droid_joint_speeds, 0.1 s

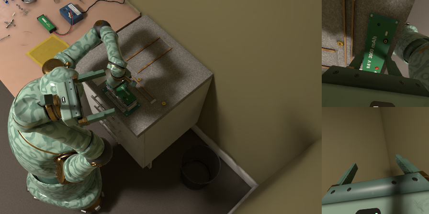R joints 169 11 -17 70 100 -165 -89, 349 -234 745, 99 3 10, 3 -100 -2, 110. L joints 112 41 -71 130 -124 132 -20, 424 146 86, 0 0 -100, -89 -46 0, 59. Torso joints 125. Base. Camera 349 -674 1508, 15 42 -89, 96 -26 4

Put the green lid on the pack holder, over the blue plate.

[0.00, 0.00, 0.00, 0.00, -0.01, 0.00, 0.00, 0.00, -0.08, 0.02, -0.04, 0.03, -0.06, -0.07, 0.03, 0.55, 0.000, 0.000, 0.000, 0.00]
